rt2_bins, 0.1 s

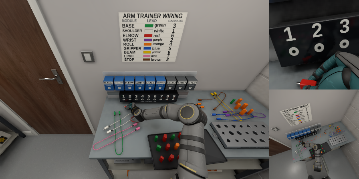R 599 216 10, 33 71 -61, 90 -43 0, 1, tips 14 29 104, 13 50 105, 6 37 59. Base. Camera 25 158 666, 77 -1 -63, -1 -100 0

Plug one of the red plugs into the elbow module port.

0 128 128 128 128 128 128 255 128 128 128 128 128 128 128 128 128 128 128 128
